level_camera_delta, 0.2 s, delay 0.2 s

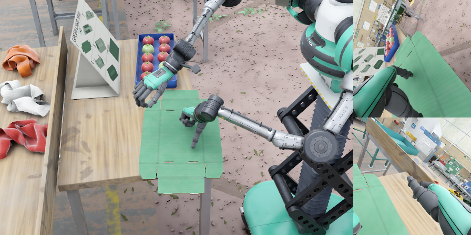R -99 888 1206, -18 97 -16, -81 -23 -54, 0, tips 64 96 80, 23 80 105, 5 84 111, -14 79 106, -32 68 91. L 30 975 1163, -33 94 -1, 10 2 -99, 96, tips 15 12 123, 25 -103 125, 6 -106 125, -10 -40 66, -22 -39 59. Base. Camera 1003, -1 61 79, 100 2 0

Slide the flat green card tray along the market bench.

R515546504491514469501t500500500i500500500m500500500r500500500l500500500 L490518501500502500499t500500500i499498500r500500500l500500500 B500500500
